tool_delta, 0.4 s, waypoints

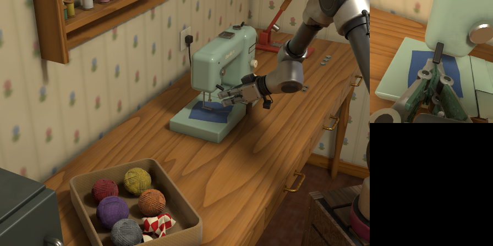R 138 794 1575, -76 50 42, 48 0 88, 0. Camera 1678, 0 49 87, 100 0 0

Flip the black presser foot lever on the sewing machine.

R507500493
